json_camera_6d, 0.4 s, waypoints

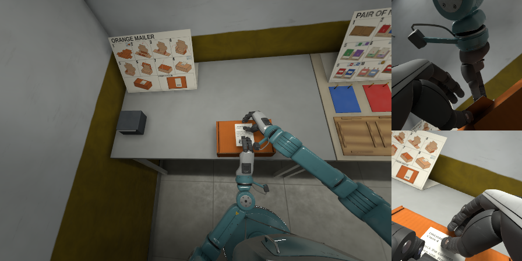R 221 -29 779, -34 14 93, -5 -99 13, 15, tips 18 31 125, 21 59 126, 4 63 128. L 208 52 732, 11 -65 75, 12 76 64, 25, tips 16 -25 125, 21 -66 125, 4 -65 125. Base. Camera 1648, -15 -38 -91
{"right": {"position": [0.221, -0.029, 0.779], "rotation": [-0.941, -0.003, -0.338, -0.046, -0.990, 0.135], "gripper": 0.015, "thumb": [0.018, 0.031, 0.125], "index": [0.021, 0.059, 0.126], "middle": [0.004, 0.063, 0.128]}, "left": {"position": [0.208, 0.052, 0.732], "rotation": [0.987, -0.017, -0.158, 0.116, 0.761, 0.639], "gripper": 0.025, "thumb": [0.016, -0.025, 0.125], "index": [0.021, -0.066, 0.125], "middle": [0.004, -0.065, 0.125]}, "base": [0.000, 0.000, 0.000]}

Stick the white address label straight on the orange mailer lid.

{"right": {"position": [0.226, -0.026, 0.790], "rotation": [-0.945, -0.007, -0.326, -0.041, -0.989, 0.142], "gripper": 0.016, "thumb": [0.010, 0.030, 0.125], "index": [0.021, 0.059, 0.126], "middle": [0.004, 0.062, 0.127]}, "left": {"position": [0.173, 0.078, 0.715], "rotation": [0.987, -0.017, -0.160, 0.115, 0.764, 0.634], "gripper": 0.022, "thumb": [0.015, -0.028, 0.125], "index": [0.021, -0.066, 0.125], "middle": [0.004, -0.066, 0.125]}, "base": [0.000, 0.000, 0.000]}
